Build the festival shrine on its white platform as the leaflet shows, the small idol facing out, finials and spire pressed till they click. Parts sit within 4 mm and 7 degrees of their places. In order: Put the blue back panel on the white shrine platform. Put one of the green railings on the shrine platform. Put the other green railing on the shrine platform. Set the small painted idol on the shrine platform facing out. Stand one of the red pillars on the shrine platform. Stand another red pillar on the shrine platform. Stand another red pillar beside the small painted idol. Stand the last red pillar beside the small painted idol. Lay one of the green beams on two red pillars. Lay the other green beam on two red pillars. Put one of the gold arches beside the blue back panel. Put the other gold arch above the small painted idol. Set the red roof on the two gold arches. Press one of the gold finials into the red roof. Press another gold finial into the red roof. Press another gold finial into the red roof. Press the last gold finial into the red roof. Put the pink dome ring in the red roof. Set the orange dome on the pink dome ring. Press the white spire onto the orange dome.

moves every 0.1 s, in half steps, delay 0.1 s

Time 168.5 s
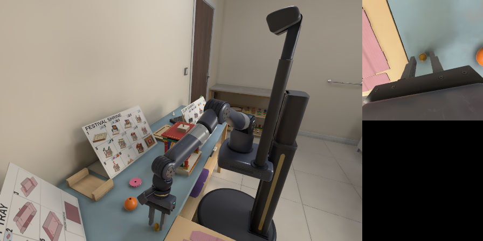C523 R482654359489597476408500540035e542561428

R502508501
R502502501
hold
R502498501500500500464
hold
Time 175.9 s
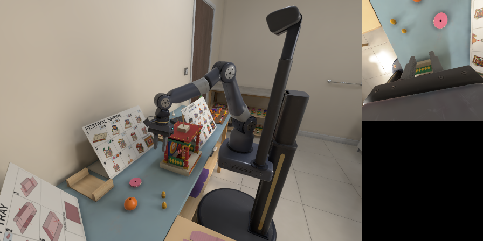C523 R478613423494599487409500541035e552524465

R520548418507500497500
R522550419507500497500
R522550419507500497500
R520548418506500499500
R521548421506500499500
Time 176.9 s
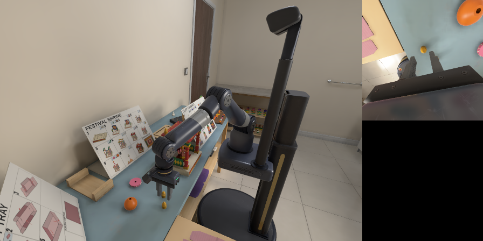C523 R487643383500600500409500541035e544549436

hold
hold
hold
hold
R499516506
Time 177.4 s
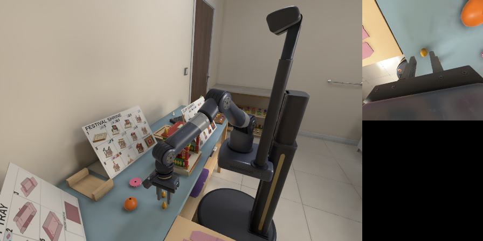C523 R487647382500600500409500541035e543551435

R499534509
R499538506
R500532504
R501526503
R502518501
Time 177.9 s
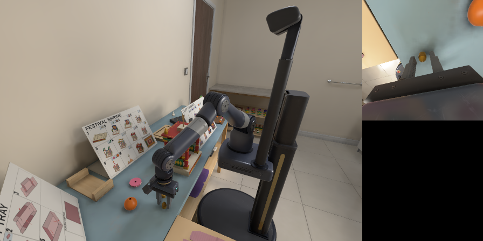C523 R487655384500600500409500541035e541554434

hold
R502502501
R502498501500498500464
hold
hold
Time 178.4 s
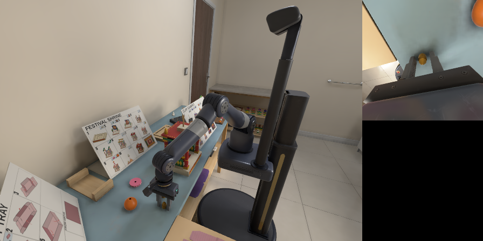C523 R487657383500600500408500540031e540555433

hold
hold
hold
R501496503
R501476503
R503454507
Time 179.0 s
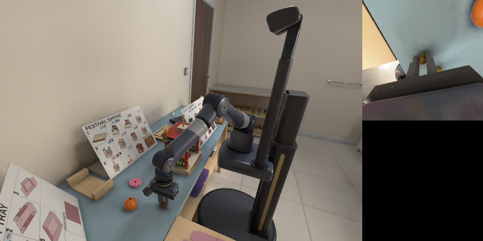C523 R487656384500600500408500540018e540555433

R512434526
R519426545
R523422554
R525422558
R525424558
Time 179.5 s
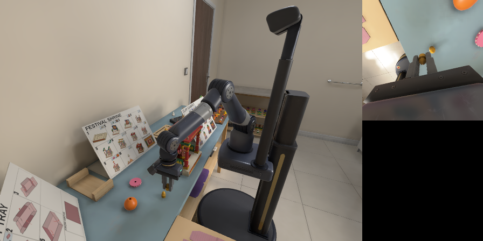C523 R491638393500600500408500540018e546541441

R526422561500502500500
R526424561
R526426564
R529432567
R529434570
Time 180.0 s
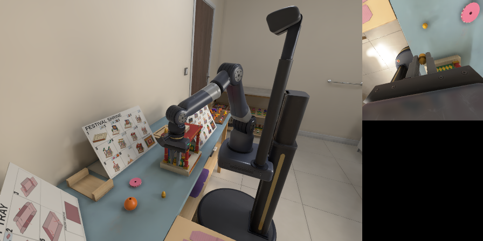C523 R498617410499600499409500541018e558524456

R530438573
R530442573
R531442576
R530448573
R525466555
